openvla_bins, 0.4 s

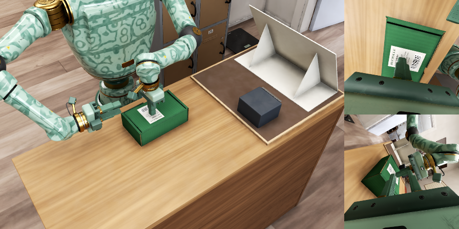R -195 -23 1298, 85 -35 38, 12 -59 -80, 33. L -73 -12 1341, 3 72 69, -59 -55 60, 0. Base. Camera 1052, 0 -69 -72

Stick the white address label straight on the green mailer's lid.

115 125 114 128 128 128 76 123 130 141 128 128 128 1 128 128 128
